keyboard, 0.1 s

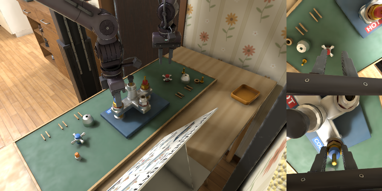R -114 468 507, 0 100 0, 38 0 -92, 29. L 81 420 702, 0 100 0, -100 0 0, 28. Base. Camera 580, -2 66 75, 100 4 0

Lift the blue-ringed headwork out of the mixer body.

R> f1 q12 x29
